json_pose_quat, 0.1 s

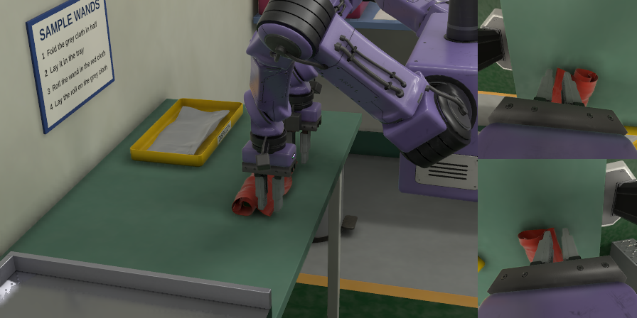R 385 -86 827, 0 0 -100, -100 -1 0, 21. L 378 134 827, 0 0 -100, 100 1 0, 21. Base. Camera -43 1386 1559, 32 -84 -43, -94 -34 -4
{"right": {"position": [0.385, -0.086, 0.827], "rotation": [0.001, -0.712, 0.702, -0.002], "gripper": 0.021}, "left": {"position": [0.378, 0.134, 0.827], "rotation": [0.001, 0.703, 0.711, -0.002], "gripper": 0.021}, "base": [0.000, 0.000, 0.000]}

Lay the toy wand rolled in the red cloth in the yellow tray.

{"right": {"position": [0.379, -0.085, 0.827], "rotation": [-0.002, -0.712, 0.702, -0.005], "gripper": 0.026}, "left": {"position": [0.372, 0.133, 0.827], "gripper": 0.026}}
